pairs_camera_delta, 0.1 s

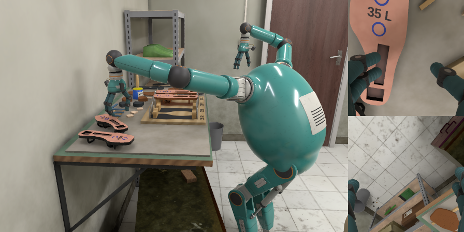R 453 -332 1792, 1 95 33, -72 23 -65, 126, tips 0 -75 146, 12 74 147, -12 74 147. L -250 -26 1240, 2 94 34, 69 -26 68, 67, tips 0 43 145, 12 -42 147, -12 -42 146. Base. Camera 466, -1 -95 -33

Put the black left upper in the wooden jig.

R: position x=+0 y=+0 z=+0 | L: position x=-13 y=+18 z=-26 rotation rx=-0.4 ry=+1.8 rz=+0.9 grip=-1 thumb thumb_x=+0 thumb_y=+0 thumb_z=+0 index index_x=+0 index_y=+0 index_z=+0 middle middle_x=+0 middle_y=+0 middle_z=+0 | base forward=+0 left=+0 turn_left=+0.0
